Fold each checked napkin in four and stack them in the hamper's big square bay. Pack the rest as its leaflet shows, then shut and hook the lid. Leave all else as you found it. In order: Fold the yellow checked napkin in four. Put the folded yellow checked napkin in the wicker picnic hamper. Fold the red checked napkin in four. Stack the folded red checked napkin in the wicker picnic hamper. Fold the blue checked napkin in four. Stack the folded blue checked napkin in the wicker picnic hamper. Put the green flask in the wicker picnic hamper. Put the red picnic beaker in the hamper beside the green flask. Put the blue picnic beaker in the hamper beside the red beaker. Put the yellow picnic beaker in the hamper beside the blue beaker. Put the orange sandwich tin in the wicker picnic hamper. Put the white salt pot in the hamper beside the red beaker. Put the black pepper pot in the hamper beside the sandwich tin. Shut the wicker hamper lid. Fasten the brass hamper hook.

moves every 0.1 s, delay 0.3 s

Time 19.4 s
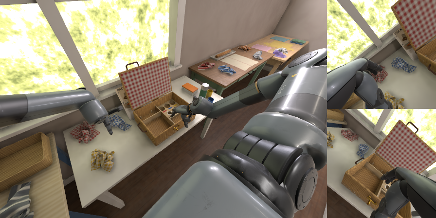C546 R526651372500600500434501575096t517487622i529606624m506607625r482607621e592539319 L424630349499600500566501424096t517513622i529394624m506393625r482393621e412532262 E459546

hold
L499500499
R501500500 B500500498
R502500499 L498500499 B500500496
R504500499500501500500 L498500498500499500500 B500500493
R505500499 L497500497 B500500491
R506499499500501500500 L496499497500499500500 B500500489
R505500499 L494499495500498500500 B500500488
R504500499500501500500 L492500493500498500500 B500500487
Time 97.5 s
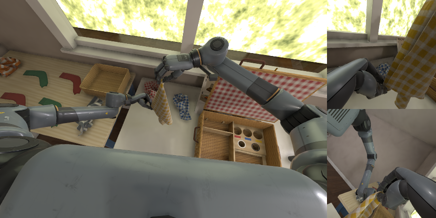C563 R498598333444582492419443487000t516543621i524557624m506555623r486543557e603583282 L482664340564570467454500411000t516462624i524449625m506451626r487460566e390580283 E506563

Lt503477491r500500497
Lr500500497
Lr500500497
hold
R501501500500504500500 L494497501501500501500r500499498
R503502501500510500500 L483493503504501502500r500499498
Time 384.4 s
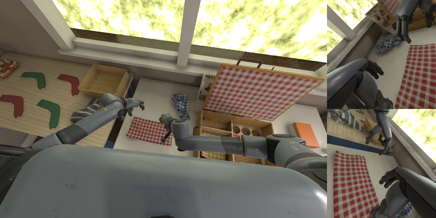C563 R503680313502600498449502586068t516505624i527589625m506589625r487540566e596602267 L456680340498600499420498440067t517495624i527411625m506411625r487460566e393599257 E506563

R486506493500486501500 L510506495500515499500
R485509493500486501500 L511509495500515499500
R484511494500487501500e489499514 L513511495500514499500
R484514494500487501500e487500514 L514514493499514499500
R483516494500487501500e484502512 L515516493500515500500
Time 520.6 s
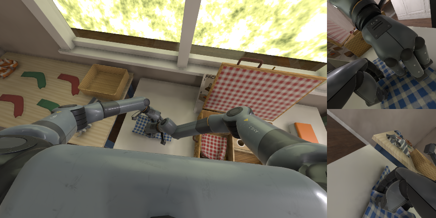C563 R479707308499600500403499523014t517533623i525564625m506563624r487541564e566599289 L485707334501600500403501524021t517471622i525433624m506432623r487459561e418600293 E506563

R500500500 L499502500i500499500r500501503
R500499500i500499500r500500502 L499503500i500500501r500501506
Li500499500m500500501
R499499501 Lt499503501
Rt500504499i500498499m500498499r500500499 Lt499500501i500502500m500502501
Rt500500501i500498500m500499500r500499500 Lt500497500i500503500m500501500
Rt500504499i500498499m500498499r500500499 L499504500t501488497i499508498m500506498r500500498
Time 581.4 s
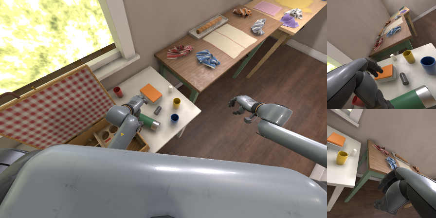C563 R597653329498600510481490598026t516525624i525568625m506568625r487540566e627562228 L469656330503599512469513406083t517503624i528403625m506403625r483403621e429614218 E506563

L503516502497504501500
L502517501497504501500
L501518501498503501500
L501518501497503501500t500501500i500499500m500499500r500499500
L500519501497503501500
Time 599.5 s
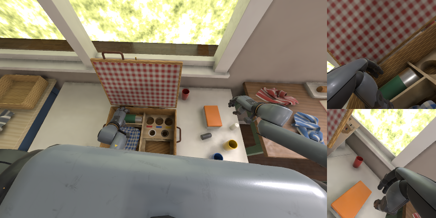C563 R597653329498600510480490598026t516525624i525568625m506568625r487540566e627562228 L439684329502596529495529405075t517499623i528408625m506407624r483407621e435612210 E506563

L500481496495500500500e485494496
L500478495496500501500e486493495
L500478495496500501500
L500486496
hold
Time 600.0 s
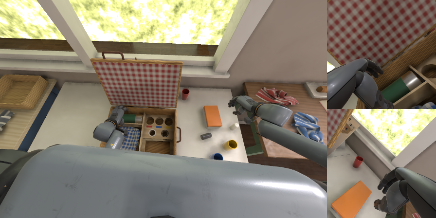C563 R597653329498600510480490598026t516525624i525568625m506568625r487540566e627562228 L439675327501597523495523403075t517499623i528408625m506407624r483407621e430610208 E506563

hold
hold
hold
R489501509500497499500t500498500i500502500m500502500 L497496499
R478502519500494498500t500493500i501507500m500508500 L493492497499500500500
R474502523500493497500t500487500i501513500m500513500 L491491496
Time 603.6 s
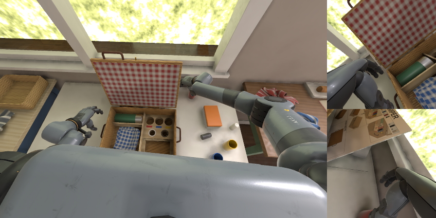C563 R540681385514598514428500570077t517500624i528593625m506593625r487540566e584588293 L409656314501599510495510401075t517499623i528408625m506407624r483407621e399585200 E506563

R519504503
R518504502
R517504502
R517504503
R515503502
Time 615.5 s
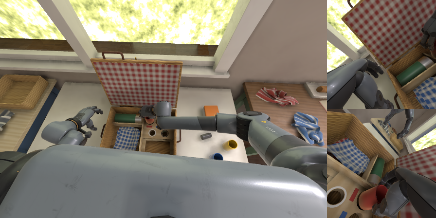C563 R476680329504598520402500522049t517515624i526579625m506580625r487542556e575600286 L409656314501599510495510401075t517499623i528408625m506407624r483407621e400585200 E506563

R500506499
R500506499
R501507500
R501508501
R500508500
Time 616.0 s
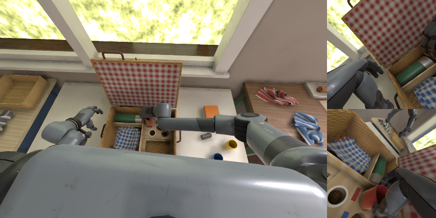C563 R475683329504598520402500522049t517515624i526579625m506580625r487542556e574601285 L409656314501599510495510401075t517499623i528408625m506407624r483407621e400585200 E506563

R500508500
R500507500
R500504500
hold
R500500500
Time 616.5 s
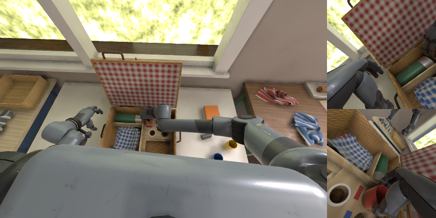C563 R476687329504598520402500522049t517515624i526579625m506580625r487542556e572603284 L409656314501599510495510401075t517499623i528408625m506407624r483407621e400585200 E506563

hold
Rt501509499i500495499m500495499r500501500
Rt500503500i500498500m500498500
Rt500499500i500501500m500501500r500499500
Rt500499500i500502500r500499500
Rt500499500i500502500m500502500
Rt500498500i500503500m500503500
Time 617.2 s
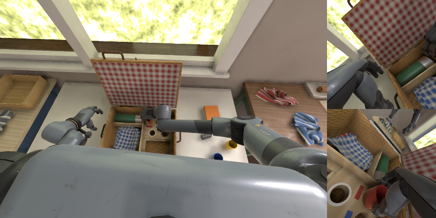C563 R476688329504598520402500522049t517514624i526579625m506580625r486543556e571603284 L409656314501599510495510401075t517499623i528408625m506407624r483407621e400585200 E506563

Rt500494500i501506500m500506500r500500502
Rt500494500r500499505
Rm500503500r500498506
Rr500499506
Rr500500505
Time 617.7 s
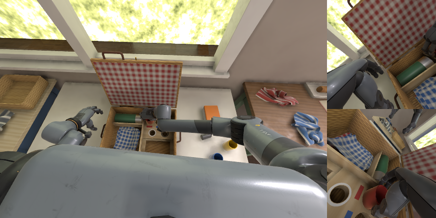C563 R476688329504598520402500522060t517509624i527585625m506586625r487542557e571603284 L409656314501599510495510401075t517499623i528408625m506407624r483407621e400585200 E506563

R500495500r500500504
R500489500
R500484500
R501480499
R501477499
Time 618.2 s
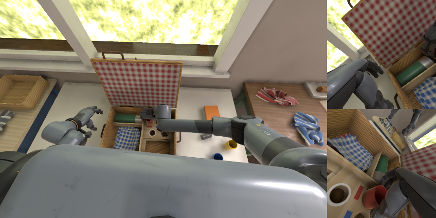C563 R476687329504598520402500522064t517506624i527587625m506587625r487540566e572603284 L409656314501599510495510401075t517499623i528408625m506407624r483407621e400585200 E506563

R502477499
R502475497e511488509
R503475497e511487509
R502485498e506492504
R500495499e501498501
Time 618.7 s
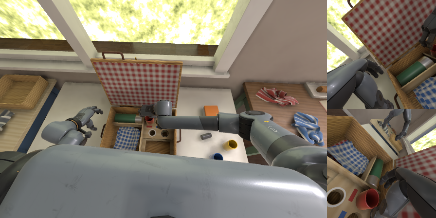C563 R476675328504598520402499522065t517506624i527587625m506587625r487540566e577599286 L409656314501599510495510401075t517499623i528408625m506407624r483407621e400584200 E506563

hold
hold
R515496494500503500500t500497500i500504500m500504500
R529492487500506500500t500491500i501509500m500509500
R535490484500507500500t500489500i501511500m500511500
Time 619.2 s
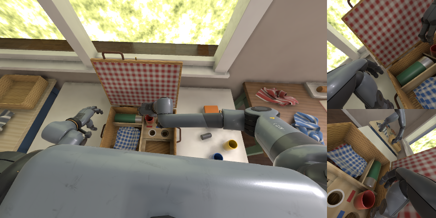C563 R477669328504598520402500522065t517506624i527587625m506587625r487540566e580596288 L409656314501599510495510401075t517499623i528408625m506407624r483407621e400585200 E506563

R535491483500508500500
R534493483500508499500
R533494484500507499500
R532495484500507500500
R532495483500508500500
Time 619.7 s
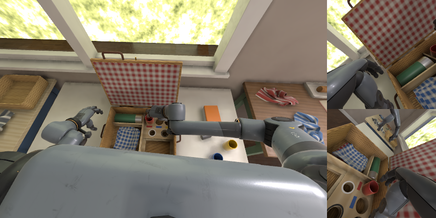C563 R492665321506598519406499534087t516495624i528598625m506598625r487540566e593596279 L409656314501599510495510401075t517499623i528408625m506407624r483407621e399584200 E506563

R533496481499508500500
R534497481499507500500
R533498482500507499500
R532500481500508499500t500497500i500503500m500504500e520486470
R533500480500508500500t501492498i501506499m500508500e519483469
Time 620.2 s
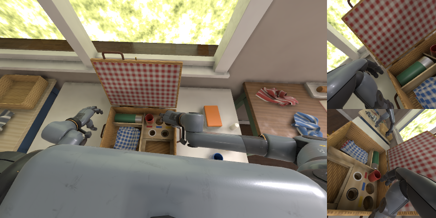C563 R509662312509598518411500546088t516495624i528599625m506599625r487540566e608593263 L409656314501599510495510401075t517499623i528408625m506407624r483407621e400584200 E506563

R534501478500507500500i501506498
R535503476500507500500
R536503475500508499500
R536504474500508499500
R535505473500507500500i500501500
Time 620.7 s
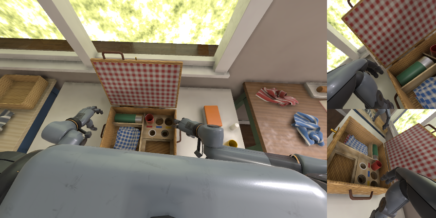C563 R530662300511598516419500559096t517488622i529604624m506606625r487540566e619584245 L409656314501599510495510401075t517499623i528408625m506407624r483407621e400584200 E506563

R535505473500507500500
R535506473500507500500
R534507475500508500500e503474476
R533507476500508500500e501476480
R531507478500507499500
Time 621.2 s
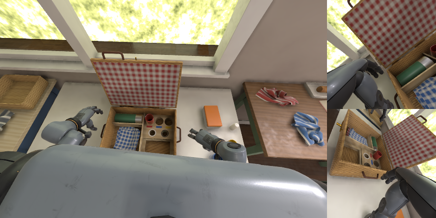C563 R549664285514598514429500570096t517487622i529607623m506607625r487540566e625570226 L409656314501599510495510401075t517499623i528408625m506407624r483407621e400584200 E506563

R529508480500507499500
R526508484500508500500
R525508487500507500500
R522509490500504500500
R520512493e499499498
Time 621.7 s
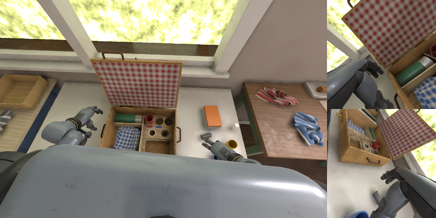C563 R566668273516598512439500579096t517487622i529607623m506607625r487540566e625558214 L409656314501599510495510401075t517499623i528408625m506407624r483407621e400584200 E506563

R517514495
R515514497
R509509497
hold
hold
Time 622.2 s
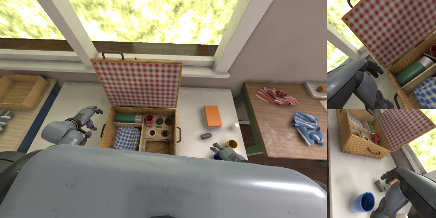C563 R577674268517598512443500582096t517487622i529607623m506607625r487540566e624556210 L409656314501599510495510401075t517499623i528408625m506407624r483407621e399584200 E506563

hold
Rm500499500
Rm500483499
Ri500499500m500456487
Rm500444464
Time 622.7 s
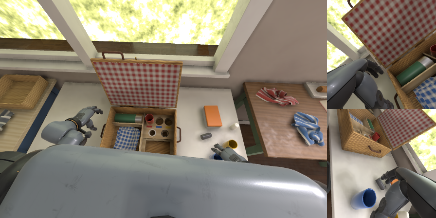C563 R579676268516598511443500582096t517487622i529607623m506607625r487540566e624557210 L409656314501599510495510401075t517499623i528408625m506407624r483407621e400584200 E506563

Rm500459456
Rm500481469
hold
Ri500500501m500498493
hold
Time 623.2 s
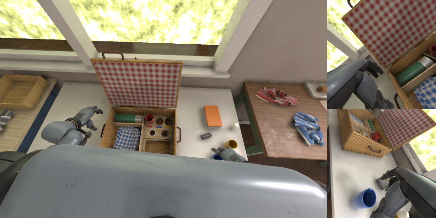C563 R579676268516598511443500582073t517487622i529605623m506547586r487540566e624557210 L409656314501599510495510401075t517499623i528408625m506407624r483407621e399584200 E506563

Rm500500496
R500504502t499505502i499495502
R500512504i499491502m500500499
R500517505t500502500i500496501
R500517504t500502501i500498501
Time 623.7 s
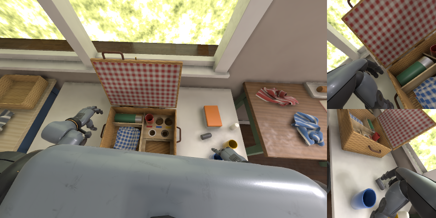C563 R579676268516598511443500582071t517487622i529605624m506544575r487540566e624557210 L409656314501599510495510401075t517499623i528408625m506407624r483407621e399584200 E506563

R500515503t500506502i499494501m500500499r500500499
R499514501t500508501i500496500m500500501r500500501
R499513500t500506500m500500501
R500512500i500500499r500500501
R501510500t500502499i500498499
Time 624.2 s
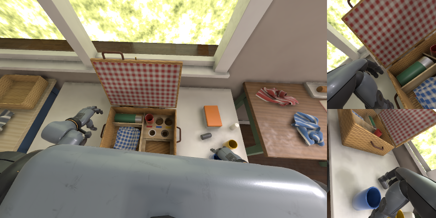C563 R579684270516598511443500582060t517494624i528595626m506544574r487540566e622566209 L409656314501599510495510401075t517499623i528408625m506407624r483407621e399584200 E506563

R500509500t500503500i500496500m500500499r500500499
R500507500t500501500i500499500m500500499
hold
hold
Rm500500501
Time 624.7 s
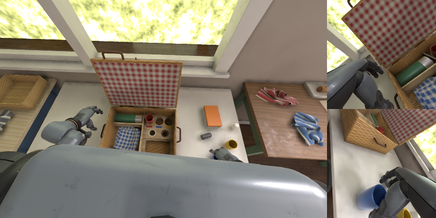C563 R578690270516598511443500582051t517500624i528592625m506544575r487540567e621571209 L409656314501599510495510401075t517499623i528408625m506407624r483407621e399584200 E506563

hold
Rt500505500i500496500
hold
R500500499t500505500i500496500
Rt500505500i500496500
Rt500505500i500496500
Ri500496500
Rt500504500i500496500
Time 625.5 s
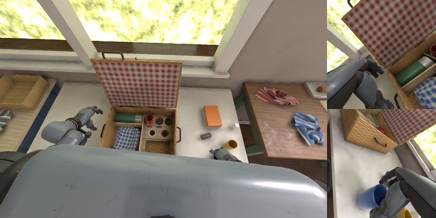C563 R578691269517598511443500582045t517505624i527588625m506544575r487540566e620572210 L409656314501599510495510401075t517499623i528408625m506407624r483407621e399584200 E506563

Ri500496500
Rt500503500i500496500
Rt500503500i500495500
Ri500495500
Rt500499500i500499500
Rt500504500i500495499m500500498r500500499
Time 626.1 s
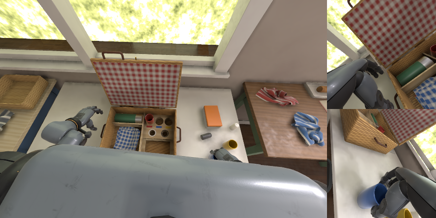C563 R578691269517598511443500582035t517511624i527582625m506544575r487540566e620572210 L409656314501599510495510401075t517499623i528408625m506407624r483407621e399584200 E506563

Rt500510500i499491499m500500497r500500497
Rt500512499i499490498
Rt501513499i499488499m500500497r500500497
Rm500500497r500500497
Rt503512499m500500497r500500497
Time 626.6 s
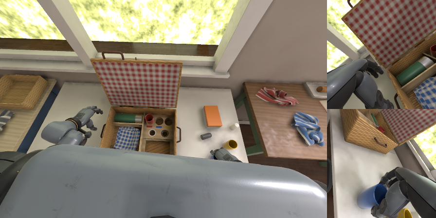C563 R578691269517598511443500582033t517512624i526579625m506544574r487540565e620572210 L409656314501599510495510401075t517499623i528408625m506407624r483407621e399584200 E506563

Ri499488498m500500497r500500497
R500497500
R500490500m500500497r500501497
R500485500
R500482500m500500497
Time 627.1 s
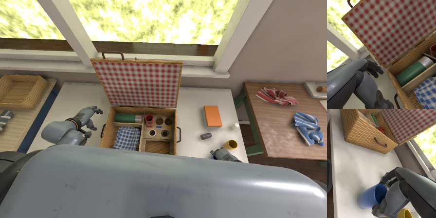C563 R578691269516598511443500582032t516513624i526578625m506544569r487540560e620572210 L409656314501599510495510401075t517499623i528408625m506407624r483407621e399584200 E506563

R498480501m500500497r500501499
R496477502
R493474504
R489471507
R486470509
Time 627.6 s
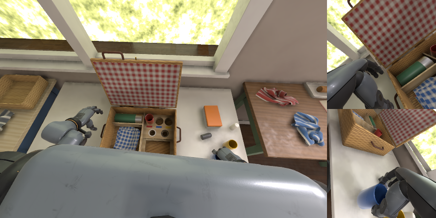C563 R578684269517598511443500582032t517513624i526578625m506544565r487541557e622565208 L409656314501599510495510401075t517499623i528408625m506407624r483407621e399584200 E506563

R483471510
R481475511
R481479511
R481484512500501500500
R479489512
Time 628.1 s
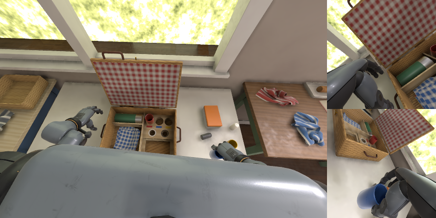C563 R572667274516598511443500582032t517513624i526578625m506544564r487542557e625554213 L409656314501599510495510401075t517499623i528408625m506407624r483407621e399584200 E506563

R477491513501501500500
R475492514
R473493516500501500500
R471493517
R470494518500501500500
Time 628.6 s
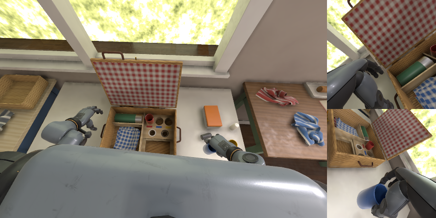C563 R561659280517598511444500583032t517513624i526578625m506544564r487542557e626557217 L409656314501599510495510401075t517499623i528408625m506407624r483407621e399584200 E506563

R469495519e490538514
R468495519500501500500e488538518
R468495519
R469497520500501501500
R470498520
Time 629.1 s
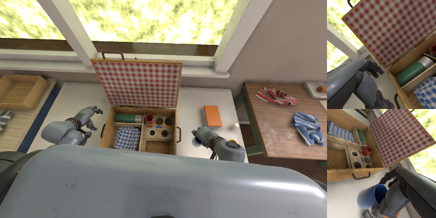C563 R545656290517598511446500584032t517513624i526578625m506544564r487542557e622576222 L409656314501599510495510401075t517499623i528408625m506407624r483407621e400584200 E506563

R471498522500501500500
R470499523
R470500526
R470501528
R469501529e473519532
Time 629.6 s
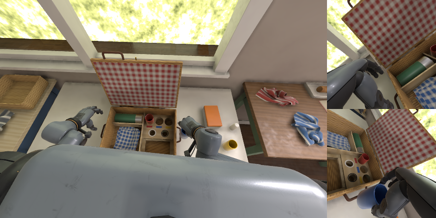C563 R528654301517598510447500585032t517513624i526578625m506544564r487542557e611596233 L409656314501599510495510401075t517499623i528408625m506407624r483407621e400585200 E506563

R469502529e472515532
R471502528e472512529
R473503526e473510525
R475504522e475508522
R477504518e478505518
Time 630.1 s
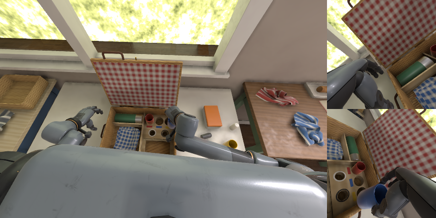C563 R511655316517598510448501585032t517513624i526578625m506544564r487542557e596608249 L409656314501599510495510401075t517499623i528408625m506407624r483407621e400585200 E506563

R480509513
R482516510
R486524507
R489529505
R493529503
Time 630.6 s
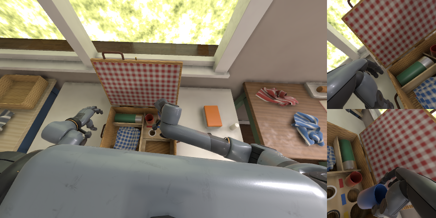C563 R498658327517598510448501585032t517513624i526578625m506544564r487542557e583612261 L409656314501599510495510401075t517499623i528408625m506407624r483407621e400584200 E506563

R496525501
R498521499
R500519499
R500514500
hold
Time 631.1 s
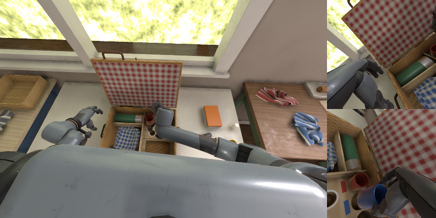C563 R492673330517598510448501585032t517513624i526578625m506544564r487542557e575615261 L409656314501599510495510401075t517499623i528408625m506407624r483407621e400585200 E506563

Rt503513498m500501500r500501499
hold
hold
R502500500
R503501501e503498503
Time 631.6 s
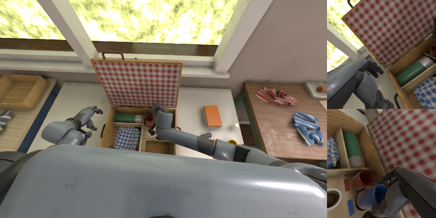C563 R492679330517598510447500585032t517513624i526578625m506544564r487542557e574615261 L409656314501599510495510401075t517499623i528408625m506407624r483407621e400585200 E506563

R502502501
R501502501
R501502501
R501503501
R500505500
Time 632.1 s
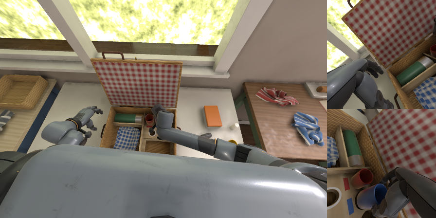C563 R493679330517598510447500585032t517513623i526578625m506545564r486543556e575615261 L409656314501599510495510401075t517499623i528408625m506407624r483407621e400585200 E506563

R500506499
R500506500
R500506500
R500506500
R500507500
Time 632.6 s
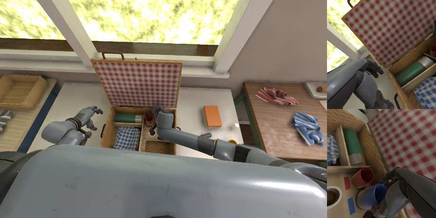C563 R493681330517598510447500585032t517513623i526578625m506545564r486543556e574615261 L409656314501599510495510401075t517499623i528408625m506407624r483407621e400585200 E506563

R500507500
R500507500
R500507499
R500507499
R500505500
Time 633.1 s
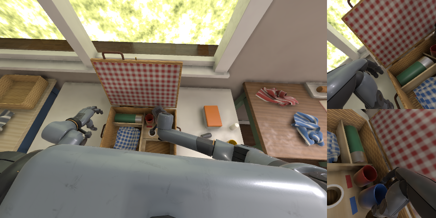C563 R493685330517598510447500585032t517513623i526578625m506545564r486543556e573616261 L409656314501599510495510401075t517499623i528408625m506407624r483407621e400585200 E506563

R500502500
hold
hold
Rt501509500i499491499
Rt501503500i500497500
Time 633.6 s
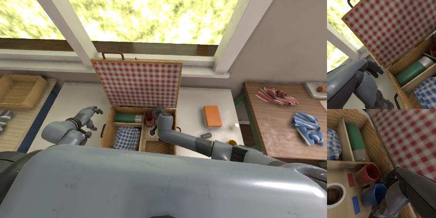C563 R493688330517598510447500585032t517513623i526578625m506545564r486543556e572616260 L409656314501599510495510401075t517499623i528408625m506407624r483407621e400585200 E506563

Rt500499500i500501500
Rt500499500i500501500
Rt500498500i500502500
Rt500498500i500502500
Rt500497500i500503500
Rt500498500m500499503r500499503
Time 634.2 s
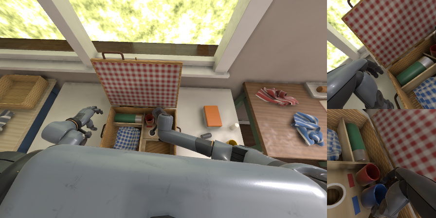C563 R493688330517598510447500585035t517511623i527580625m506545564r486543556e572616260 L409656314501599510495510401075t517499623i528408625m506407624r483407621e400585200 E506563

R500499500t500499500m500499507r500498506
R500496500m500499507r500497507
R500492500t500501500m500500506r500499506
R500487500m500500505r500500505
R500482500t500499500i500502500
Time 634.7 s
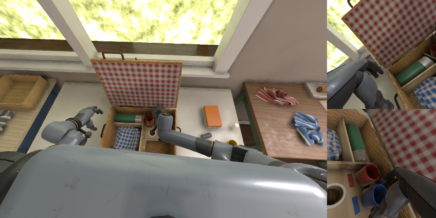C563 R493688330517598510447500585039t517508624i527583625m506543568r487541560e572616260 L409656314501599510495510401075t517499623i528408625m506407624r483407621e400585200 E506563

R501480499
R501478497e509497502
R502475495e510497502
R502475495e509497500
R502484496
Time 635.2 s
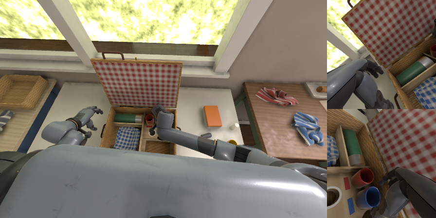C563 R493679330517598510448500585040t517508623i527585625m506543574r487541566e574615260 L409656314501599510495510401075t517499623i528408625m506407624r483407621e400585200 E506563

hold
hold
hold
hold
R517493493t500497500i500503500
R533487485500499500500t500491500i501509500
